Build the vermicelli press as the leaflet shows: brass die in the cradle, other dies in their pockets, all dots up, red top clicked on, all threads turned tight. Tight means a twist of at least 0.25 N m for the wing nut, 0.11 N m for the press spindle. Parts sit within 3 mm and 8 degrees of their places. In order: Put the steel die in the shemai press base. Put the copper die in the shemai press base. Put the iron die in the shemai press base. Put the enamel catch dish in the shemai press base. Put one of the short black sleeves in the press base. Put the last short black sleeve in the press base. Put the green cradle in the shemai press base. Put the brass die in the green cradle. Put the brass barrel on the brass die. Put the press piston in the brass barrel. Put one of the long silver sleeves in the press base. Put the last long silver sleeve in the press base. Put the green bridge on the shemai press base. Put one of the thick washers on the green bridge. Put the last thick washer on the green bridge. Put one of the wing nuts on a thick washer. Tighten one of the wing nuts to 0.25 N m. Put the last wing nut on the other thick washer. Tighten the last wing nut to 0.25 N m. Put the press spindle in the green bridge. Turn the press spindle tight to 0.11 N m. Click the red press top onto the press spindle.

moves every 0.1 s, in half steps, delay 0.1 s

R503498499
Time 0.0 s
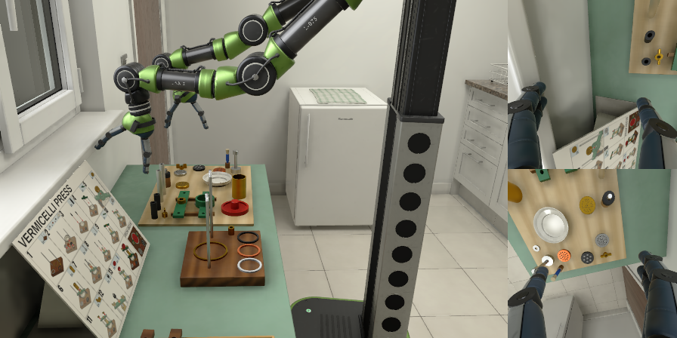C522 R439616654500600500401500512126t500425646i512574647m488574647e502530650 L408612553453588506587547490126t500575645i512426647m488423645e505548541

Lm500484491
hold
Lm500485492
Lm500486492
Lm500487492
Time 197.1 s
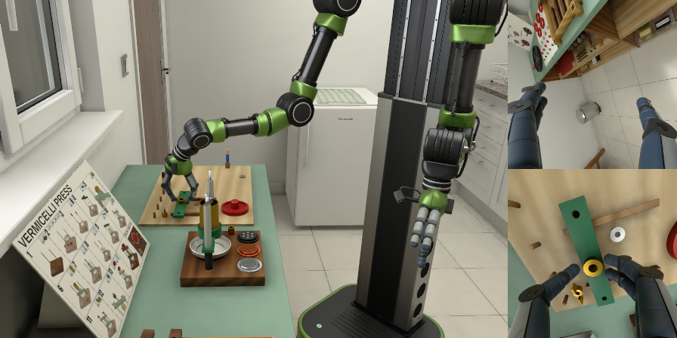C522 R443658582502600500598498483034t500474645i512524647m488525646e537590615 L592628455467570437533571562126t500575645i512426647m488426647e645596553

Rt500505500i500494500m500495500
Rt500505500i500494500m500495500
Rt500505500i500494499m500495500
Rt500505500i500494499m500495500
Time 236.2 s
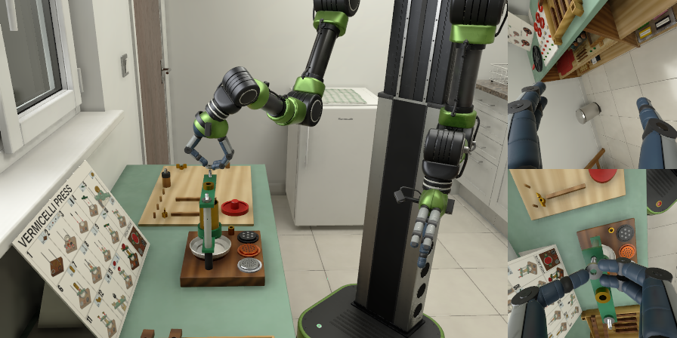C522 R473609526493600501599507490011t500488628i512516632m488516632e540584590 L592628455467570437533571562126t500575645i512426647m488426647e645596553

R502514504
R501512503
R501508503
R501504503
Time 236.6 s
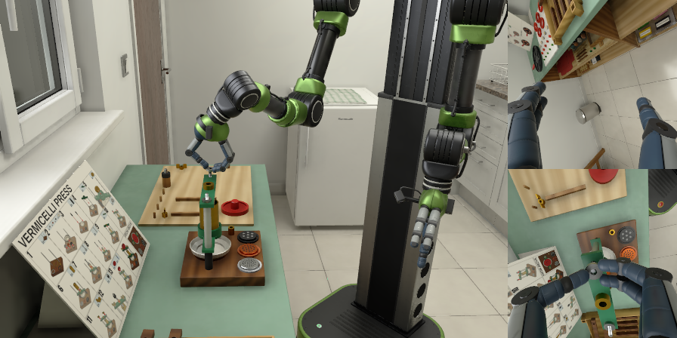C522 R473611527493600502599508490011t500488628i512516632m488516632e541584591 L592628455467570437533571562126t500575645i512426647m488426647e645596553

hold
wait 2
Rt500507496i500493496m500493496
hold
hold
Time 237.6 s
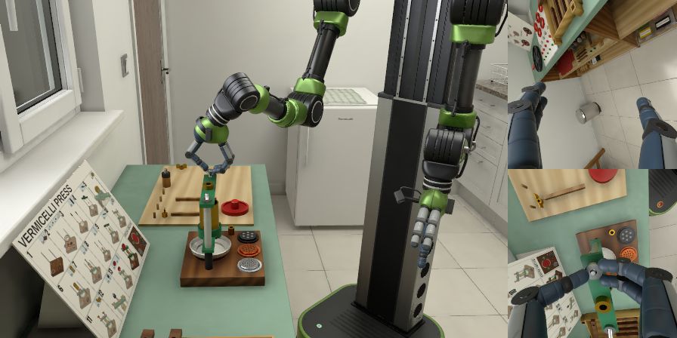C522 R473613527494600501599506490011t500487628i512515631m488516631e541585591 L592628455467570437533571562126t500575645i512426647m488426647e645596553

R499512502498500495500
hold
hold
hold
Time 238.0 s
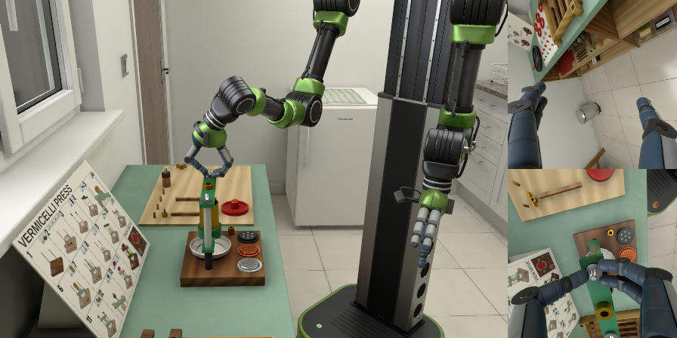C522 R472615527498600501599503490011t500487628i512515631m488516631e540584591 L592628455467570437533571562126t500575645i512426647m488426647e645596553

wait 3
Rt500504498i500496498m500496498
R501496503t500501500i500499500m500499500
Rt500498500i500502500m500502500
R501494503t500497500i500503500m500503500
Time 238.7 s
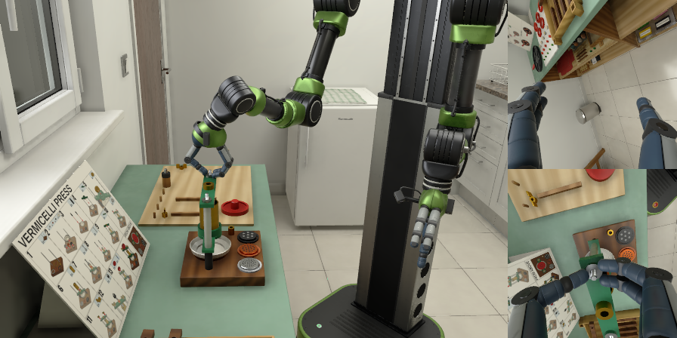C522 R472615527498600501599502490012t500487628i512515632m488516632e540584591 L592628455467570437533571562126t500575645i512426647m488426647e645596553

R501486503t500495500i500505500m500505500
R502474501t500488501i500510500m500510500
R502458501t500488501i500510499m500509499
R502450501t500491501i500507499
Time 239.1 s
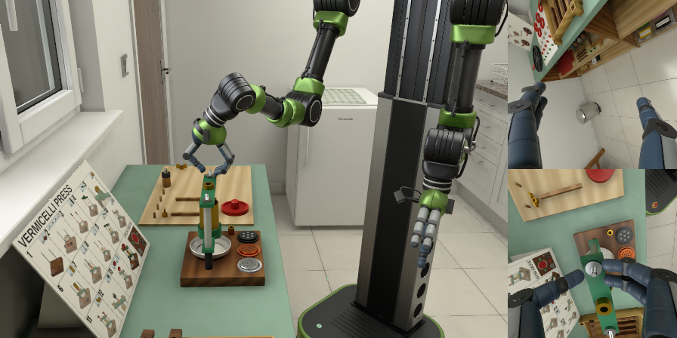C522 R472612527498600501599502490028t500478629i512523632m488523632e540584591 L592628455467570437533571562126t500575645i512426647m488426647e645596553

R501450503
R501460503m500501500
R501472503t500499500
hold
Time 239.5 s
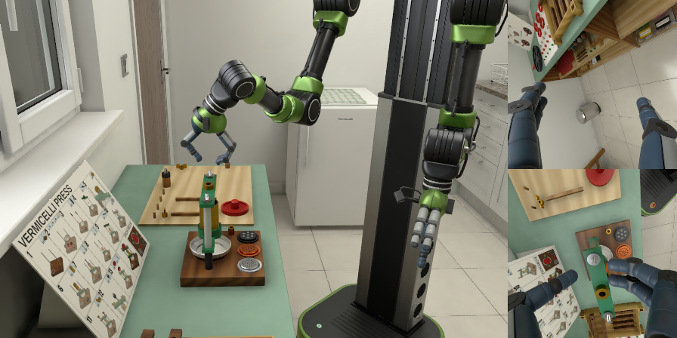C522 R472605527497600501599503490038t500472629i512528631m488527631e539583589 L592628455467570437533571562126t500575645i512426647m488426647e645596553

hold
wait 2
Rt500498503i500502502m500502502
Rt500487511i500511510m500511510
Rt500471516i500528516m500528516
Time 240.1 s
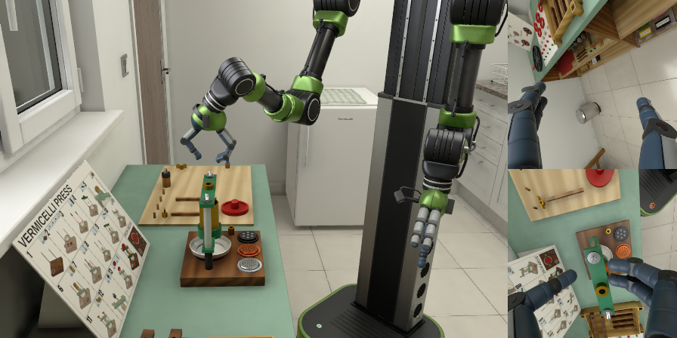C522 R472604527498600501599503490042t500470631i512529632m488529632e538582589 L592628455467570437533571562126t500575645i512426647m488426647e645596553

Rt500462513i500534514m500535514
Rt500468505i500529506m500529506
hold
Rt500492499i500510499m500510499
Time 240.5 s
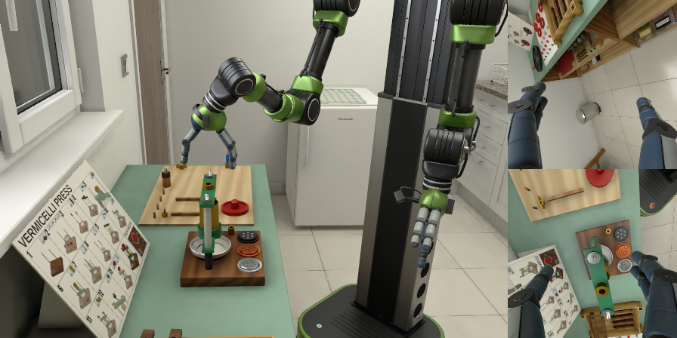C522 R472604527498600501599503490120t500430646i512567648m488567648e538582589 L592628455467570437533571562126t500575645i512426647m488426647e645596553

Ri500506499m500506499
hold
R500494504500504500500t500509500i500491500m500491500
R497486510500510500500t500512500i500488500m500488500
R489482524500520500500t500511499i500489499m500489499
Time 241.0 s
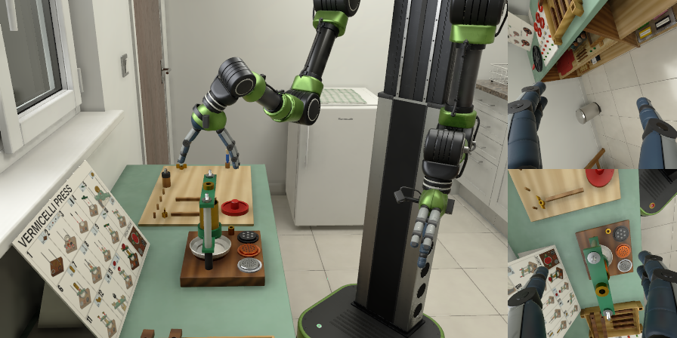C522 R472604527498600501599502490126t500427646i512571647m488571647e538582589 L592628455467570437533571562126t500575645i512426647m488426647e645596553

R476486542498530499500t500511499i500490499m500490499
R468496557499540497500t500511500i500489500m500489500
R462506568499546497500t500512500i500488500m500488500
R460514571499548497500t500513500i500488500m500488500
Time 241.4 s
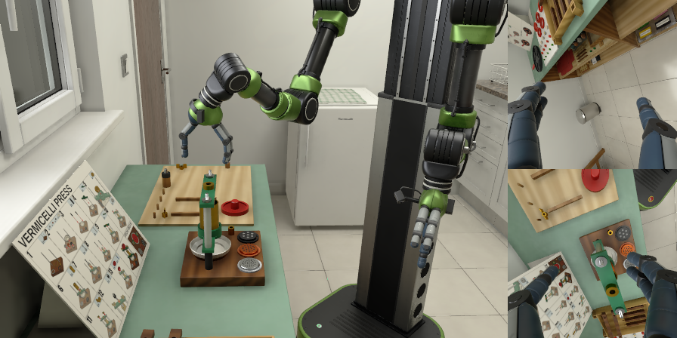C522 R469601532498600501597502474096t500443645i512556647m488556647e536582589 L593628455467570437533571562126t500575645i512426647m488426647e645596553

R458520570499548497500t500512500i500488500m500488500
R456522569499550497500t500512500i500488500m500488500
R453522567499550497500t500512500i500488500m500488500
R448522563498550499500t500512500i500488500m500488500
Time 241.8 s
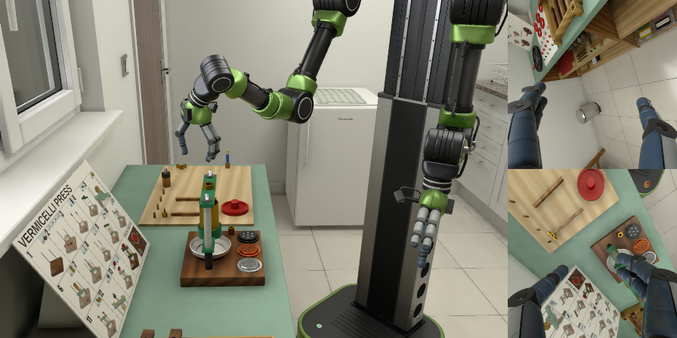C522 R462605544500600500585500448067t500458645i512541647m488541647e532582592 L592628455467570437533571562126t500575645i512426647m488426647e645596553

R446522559498548499500t500511500i500488500m500488500
R441522556498548499500t500510498i500493499m500492499
R440520553498548499500t500502500i500498500m500497500
R437522550498550499500t500508499i500494499m500494499
